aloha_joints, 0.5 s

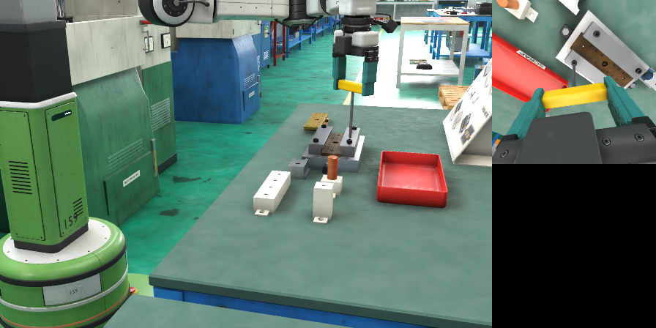R joints -46 86 80 98 -87 -101 79, 793 -31 189, 0 0 -100, -75 66 0, 83. Torso joints 392. Base. Camera 911 -1238 398, -28 91 -31, 96 29 -1
[-0.799, 1.501, 1.390, 1.717, -1.525, -1.761, 1.381, 0.88, 0.392, 0.000, 0.000, 0.000]

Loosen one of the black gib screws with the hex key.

[-0.801, 1.515, 1.405, 1.720, -1.539, -1.744, 2.419, 0.78, 0.392, 0.000, 0.000, 0.000]
